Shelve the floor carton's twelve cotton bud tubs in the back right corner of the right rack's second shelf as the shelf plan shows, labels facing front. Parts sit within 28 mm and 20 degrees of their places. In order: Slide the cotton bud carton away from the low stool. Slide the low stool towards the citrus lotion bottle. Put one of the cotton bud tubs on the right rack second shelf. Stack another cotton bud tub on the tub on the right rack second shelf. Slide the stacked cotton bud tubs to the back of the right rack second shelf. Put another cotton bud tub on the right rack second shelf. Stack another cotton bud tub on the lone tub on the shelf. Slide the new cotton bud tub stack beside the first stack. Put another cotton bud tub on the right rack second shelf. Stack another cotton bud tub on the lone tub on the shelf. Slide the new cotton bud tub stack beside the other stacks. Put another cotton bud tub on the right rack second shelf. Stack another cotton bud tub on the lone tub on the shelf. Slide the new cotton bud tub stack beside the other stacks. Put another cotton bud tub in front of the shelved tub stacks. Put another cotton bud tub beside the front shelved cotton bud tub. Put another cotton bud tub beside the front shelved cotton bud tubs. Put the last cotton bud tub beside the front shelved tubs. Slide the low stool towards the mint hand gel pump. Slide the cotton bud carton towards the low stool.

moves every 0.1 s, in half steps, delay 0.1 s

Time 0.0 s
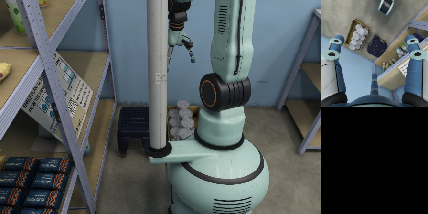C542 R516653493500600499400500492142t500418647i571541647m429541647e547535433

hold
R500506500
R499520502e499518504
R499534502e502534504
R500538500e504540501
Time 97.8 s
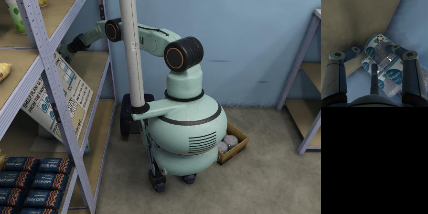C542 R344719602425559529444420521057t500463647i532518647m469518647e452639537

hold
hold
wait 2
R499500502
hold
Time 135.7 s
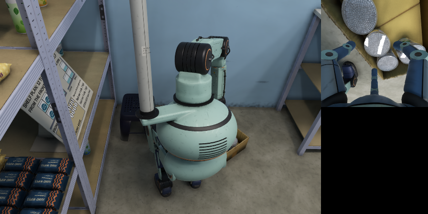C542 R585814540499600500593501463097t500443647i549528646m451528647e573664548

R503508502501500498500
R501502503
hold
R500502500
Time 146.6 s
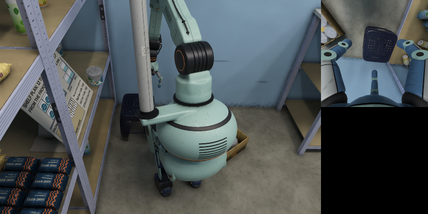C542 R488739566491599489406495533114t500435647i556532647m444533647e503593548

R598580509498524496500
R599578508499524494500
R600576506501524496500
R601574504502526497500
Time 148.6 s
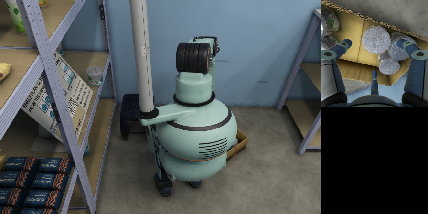C542 R575815562500600499458500591114t500435647i556532647m444533647e560667552

hold
hold
R501514498500502500500
R499530497
R500540500
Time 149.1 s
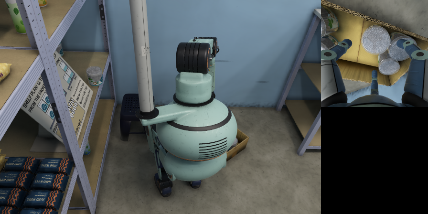C542 R575816562500600500459500591114t500435647i556532647m444533647e560669552

R500542500
R500536500
R500530500
R501528503503500499500
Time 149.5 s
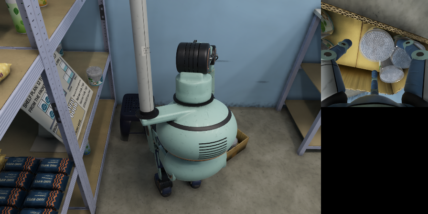C542 R575825562500600499459501591114t500435647i556532647m444533647e560678548

R501526503
R500526500
R499524502
R499526502
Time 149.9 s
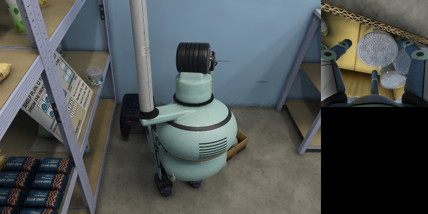C542 R575831562500600500459500591114t500435647i556532647m444533647e559684544

R500526500
R502524501
R501524503
R500520500
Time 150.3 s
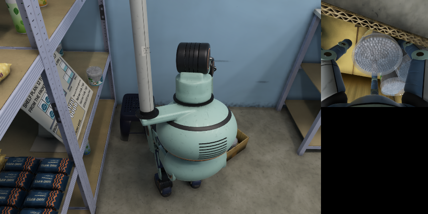C542 R575836562500600500459500591114t500435647i556532647m444533647e558691539

R498512499
R500506500
hold
hold
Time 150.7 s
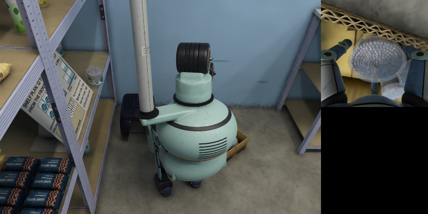C542 R575839562500600500459500591114t500435647i556532647m444533647e558695536

Rt500508500i495497500m505497500
Rt500514500i489494500m510494500
Rm510494500
Ri495497501m510494500
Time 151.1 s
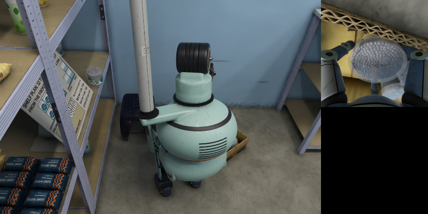C542 R575839562500600500459500591098t500444647i550529647m450529647e558695536

Rt500499500i503502500m510494500
Rt500490500m510494500
Rt500496500i497498500m502499500
Rt500506499i487492499m507496498
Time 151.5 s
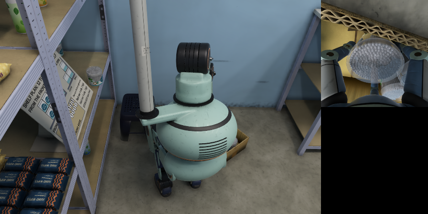C542 R575839562500600500459500591091t500442647i550529647m461522647e558695536

Rt500516499i480488498m513493497
Rt500510500i502501500m504498500
Rt500504500i498496500m502499500
Rt500509500i490490499m507495499
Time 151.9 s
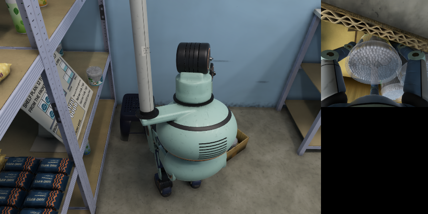C542 R575839562500600500459500591080t500447647i544528647m466520646e558695536

Rt500512499i480485496m514491496
hold
R500498500i482487497m513494497
R500492500i483487497
R500486500
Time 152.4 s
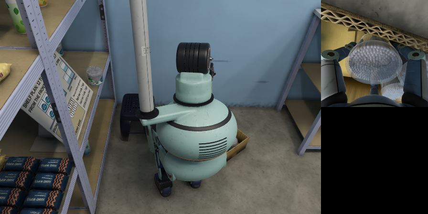C542 R575839562500600500459500591077t500447647i543526647m467518646e558695536

R499474502
R501460503
R500444500
R501430498i484486497m513495496
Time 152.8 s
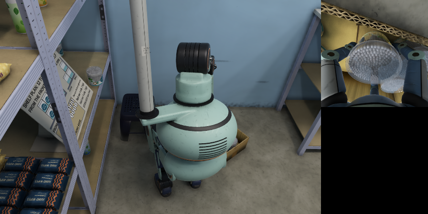C542 R575832562500600501459499591077t500447647i543526647m468519646e558688542

R499422497
R499418497497500501500
R499410497
R501406496
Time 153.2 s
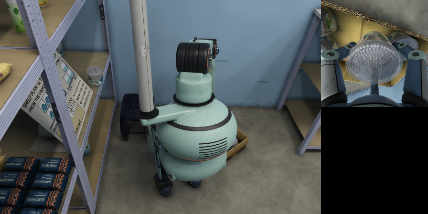C542 R575815562500600500459500591077t500447647i544525647m468519646e560670552

R499420494
R498444496
R498472496
hold
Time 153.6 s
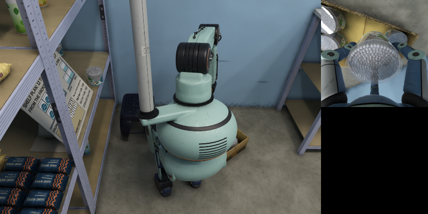C542 R576800562500600500459500591077t500447647i544525647m468519646e561652557

hold
hold
R488490506499498502500
R473478515499496502500
